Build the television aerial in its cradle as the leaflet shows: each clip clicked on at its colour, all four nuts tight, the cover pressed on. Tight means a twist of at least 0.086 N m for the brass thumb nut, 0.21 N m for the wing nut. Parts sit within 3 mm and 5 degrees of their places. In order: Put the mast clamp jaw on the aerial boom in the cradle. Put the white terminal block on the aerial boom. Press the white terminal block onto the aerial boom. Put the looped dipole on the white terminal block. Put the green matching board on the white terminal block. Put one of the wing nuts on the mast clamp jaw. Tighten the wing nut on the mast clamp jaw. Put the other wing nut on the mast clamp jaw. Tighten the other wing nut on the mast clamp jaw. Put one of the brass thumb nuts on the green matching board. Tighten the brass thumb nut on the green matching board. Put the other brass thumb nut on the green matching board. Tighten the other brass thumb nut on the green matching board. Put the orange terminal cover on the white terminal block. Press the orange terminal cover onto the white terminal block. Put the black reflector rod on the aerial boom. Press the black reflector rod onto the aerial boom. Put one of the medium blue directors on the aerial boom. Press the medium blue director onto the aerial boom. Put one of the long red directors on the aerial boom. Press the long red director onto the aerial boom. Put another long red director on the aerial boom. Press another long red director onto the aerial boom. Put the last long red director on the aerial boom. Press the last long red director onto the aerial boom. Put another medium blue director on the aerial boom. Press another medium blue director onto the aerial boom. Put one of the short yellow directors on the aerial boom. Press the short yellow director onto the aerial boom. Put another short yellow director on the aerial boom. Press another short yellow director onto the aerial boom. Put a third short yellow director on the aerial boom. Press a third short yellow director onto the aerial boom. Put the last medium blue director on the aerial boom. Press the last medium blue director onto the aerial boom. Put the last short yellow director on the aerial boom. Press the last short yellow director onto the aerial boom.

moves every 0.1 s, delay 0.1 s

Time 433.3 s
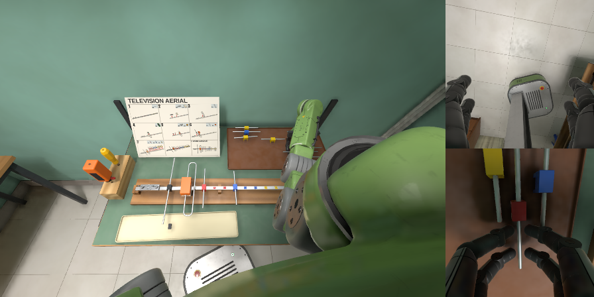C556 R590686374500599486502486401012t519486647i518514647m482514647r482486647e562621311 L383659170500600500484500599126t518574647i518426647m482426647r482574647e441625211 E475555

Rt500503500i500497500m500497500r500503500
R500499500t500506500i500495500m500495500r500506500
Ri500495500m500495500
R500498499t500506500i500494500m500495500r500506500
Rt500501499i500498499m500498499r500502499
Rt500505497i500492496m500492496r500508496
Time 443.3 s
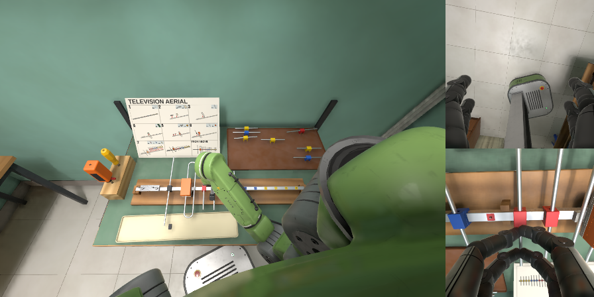C556 R493674327500597526400500498000t515496646i518505645m482505646r482495646e543646262 L383660170500600500484500599126t518574647i518426647m482426647r482574647e441626212 E475555

R500499499500500500500
hold
hold
hold
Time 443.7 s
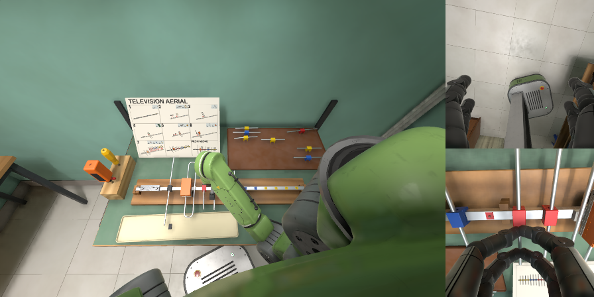C556 R493674328500596526400500498000t517495646i518505646m482505646r482495646e543646262 L383660170500600500484500599126t518574647i518426647m482426647r482574647e441626211 E475555

hold
hold
hold
R501503497t502510495i500487494m500486493r500515493
R501506497t502503498i500498499m500496498r500504498
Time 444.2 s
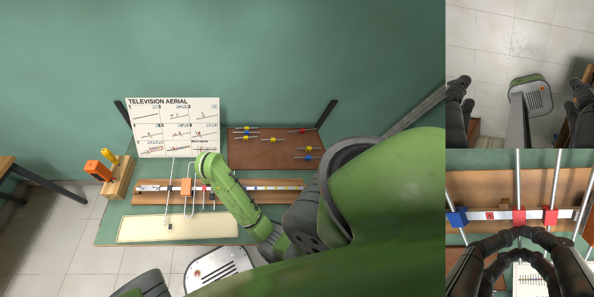C556 R493674328500596527400500498000t517495646i518505646m482505646r482495647e543646262 L383660170500600500484500599126t518574647i518426647m482426647r482574647e441626212 E475555

R501508497t502506497i500493497m500491496r500509496
R501509497t502513493i500484492m500482490r500518490
R501511497t502517491i500478488m500475486r500525485
R501513496t502518491
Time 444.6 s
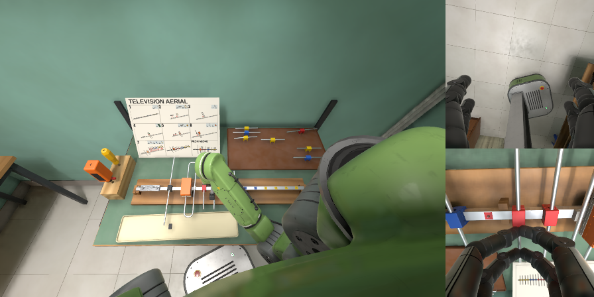C556 R493675329499596527400500498000t516495646i518505645m482505646r482495646e543646263 L383661170500600500484500599126t518574647i518426647m482426647r482574647e441626212 E475555

R502514495
R503515494
R503516494
R501499500500500500500
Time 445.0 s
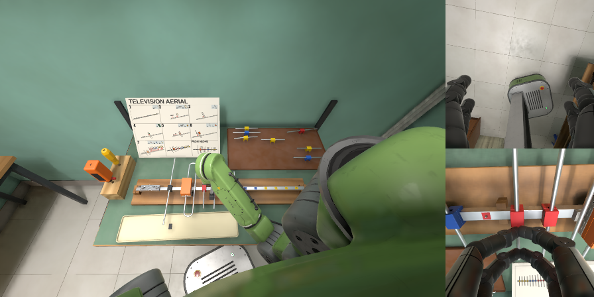C555 R493676329499596527400499498000t516495646i518504643m482505646r482495646e544646263 L383661170500600500484500599126t518574647i518426647m482426647r482574647e441626212 E475555

Ri500480491
hold
Ri500478488
hold
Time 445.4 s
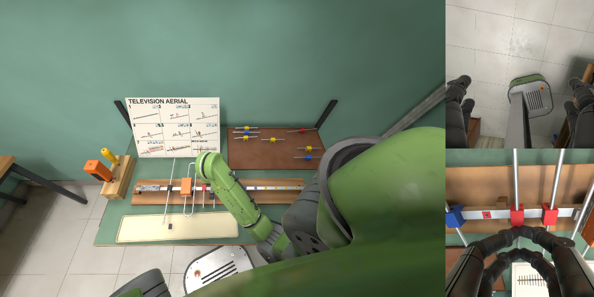C556 R493675329499596527400499498000t517496646i518505645m482505646r482495646e543646263 L383660170500600500484500599126t518574647i518426647m482426647r482574647e441625212 E475555

hold
R504496504499503501500t501515492i500480490m500478488r500522488
R509490512498507502500t501505496i500491495m500490494r500510494
R517488526497513503500t501493499i500505500m500505499r500495499
